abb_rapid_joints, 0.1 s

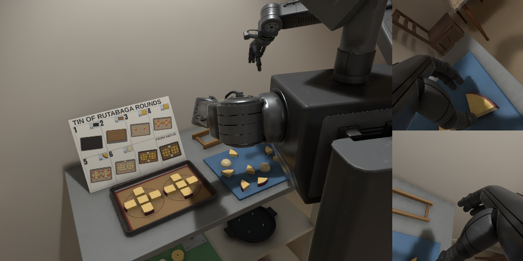R joints 123 12 -110 88 86 -69 77, 568 20 430, 0 0 -100, 100 0 0, 81, tips 13 -10 103, 18 89 104, 3 90 105, -11 90 102, -24 88 86. L joints 69 10 -108 82 58 -31 17, 451 -112 59, 0 0 -100, -33 94 0, 45, tips 13 -10 105, 20 -68 105, 5 -68 106, -8 -34 55, -18 -33 50. Torso joints 863. Base. Camera -439 359 781, 85 -9 -51, -14 -99 -6
T_ROB_R: MoveAbsJ [122.9,12.5,-110.2,88.3,86.2,-68.9,77.3], vmax, fine, tool0;
T_ROB_R: g_MoveTo 80.6;
T_ROB_R: Set_thumb [12.5,-10.4,103.3];
T_ROB_R: Set_index [17.7,89.0,104.3];
T_ROB_R: Set_middle [3.3,89.6,105.3];
T_ROB_R: Set_ring [-10.5,89.9,102.2];
T_ROB_R: Set_little [-23.7,87.8,85.8];
T_ROB_L: MoveAbsJ [68.6,10.1,-108.3,82.4,58.5,-30.6,17.5], vmax, fine, tool0;
T_ROB_L: g_MoveTo 44.8;
T_ROB_L: Set_thumb [12.7,-10.4,104.7];
T_ROB_L: Set_index [20.4,-67.9,105.4];
T_ROB_L: Set_middle [5.2,-67.9,105.7];
T_ROB_L: Set_ring [-8.4,-33.9,55.2];
T_ROB_L: Set_little [-17.6,-33.2,50.1];
Set_torso [862.9];
Set_base [0.0,0.0,0.0];

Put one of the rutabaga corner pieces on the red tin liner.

T_ROB_L: MoveAbsJ [65.9,8.8,-109.2,78.0,58.4,-28.0,15.4], vmax, fine, tool0;
T_ROB_L: g_MoveTo 44.7;
T_ROB_L: Set_thumb [12.8,-10.1,104.6];
T_ROB_L: Set_index [20.4,-67.7,105.4];
T_ROB_L: Set_middle [5.1,-67.9,105.7];
T_ROB_L: Set_ring [-8.5,-34.0,54.3];
T_ROB_L: Set_little [-18.2,-33.2,49.5];
Set_base [0.0,-0.1,0.0];
